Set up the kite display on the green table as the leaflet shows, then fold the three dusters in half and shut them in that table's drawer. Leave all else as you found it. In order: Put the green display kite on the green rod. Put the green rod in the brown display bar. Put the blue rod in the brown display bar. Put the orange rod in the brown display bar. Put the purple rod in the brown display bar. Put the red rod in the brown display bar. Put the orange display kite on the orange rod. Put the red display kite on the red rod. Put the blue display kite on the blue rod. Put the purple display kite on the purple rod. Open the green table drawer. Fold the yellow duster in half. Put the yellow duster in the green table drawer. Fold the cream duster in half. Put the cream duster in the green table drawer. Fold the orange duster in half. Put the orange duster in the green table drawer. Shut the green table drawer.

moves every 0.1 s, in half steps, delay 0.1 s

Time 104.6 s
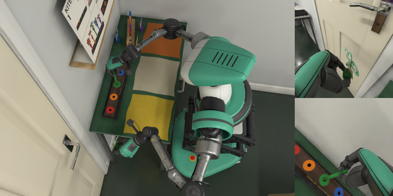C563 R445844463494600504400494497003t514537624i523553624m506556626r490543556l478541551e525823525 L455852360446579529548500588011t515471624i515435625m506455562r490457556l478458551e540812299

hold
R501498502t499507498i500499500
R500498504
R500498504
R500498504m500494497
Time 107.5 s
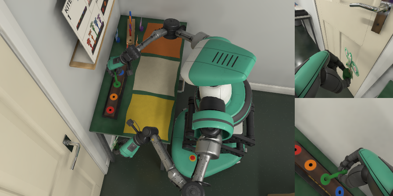C563 R447843463494600504400494497005t515536624i524554625m506556625r490541560l478540554e525823525 L455852360446579529548500588011t515471624i515435625m506455562r490457556l478458551e540812299

R501506502
R500506500
R500506500
R502506499
R502506499
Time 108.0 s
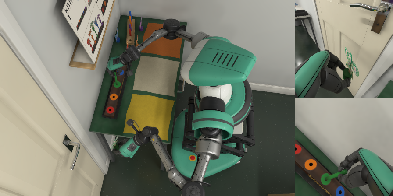C563 R447845463494600504400494497005t515536624i524554625m506556625r490541560l478540554e525824525 L455852360446579529548500588011t515471624i515435625m506455562r490457556l478458551e540812299

R500506500
R501506502
R501506502t501505499i499499500m500497499
R500506500
R500506500
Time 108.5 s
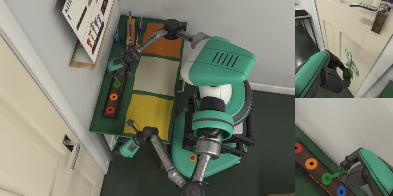C563 R447847463494600504400494497005t515536624i524554625m506556625r490541560l478540554e525825525 L455852360446579529548500588011t515471624i515435625m506455562r490457556l478458551e540812299

R500506500
R500506500
R500506500
R500506500
R502506499
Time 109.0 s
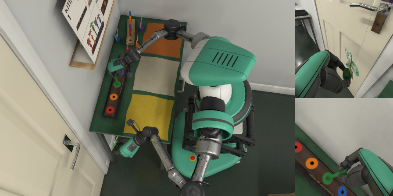C563 R447848463494600504400495497005t515536625i523554625m506557626r490541560l478540554e526826525 L455852360446579529548500588011t515471624i515435625m506455562r490457556l478458551e540812299

R502506499
R500498500
Rt499505499i500498499
Rl501500500
hold
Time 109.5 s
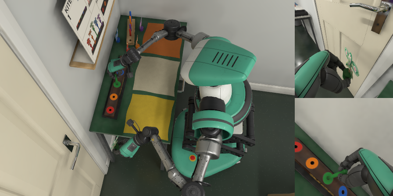C563 R447849463494600504400494497004t515536625i523554625m506557626r490541560l478540554e526826525 L455852360446579529548500588011t515471624i515435625m506455562r490457556l478458551e540812299

hold
hold
R499500503
R498500504
R496500505
